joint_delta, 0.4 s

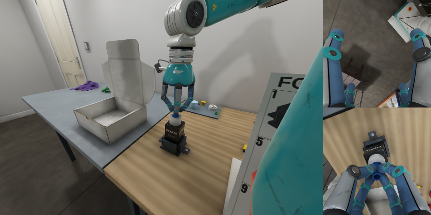R joints 84 86 -93 139 -95 69 31, 314 -307 150, 3 0 -100, -77 -64 -2, 10, tips 0 -11 124, 11 0 124, 0 13 124, -13 0 124. L joints 76 79 -36 115 -67 115 -29, 358 328 379, 0 0 -100, 0 -100 0, 126, tips 0 73 123, 73 0 123, 0 -73 123, -73 0 123. Torso joints 467. Base. Head -46 26. Camera 141 -66 292, 63 -65 -43, -72 -70 0

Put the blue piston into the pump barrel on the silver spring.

R500496487498488491503490t500506497i491500496m501491495r507500497 L500500500500500500500500 B500500500
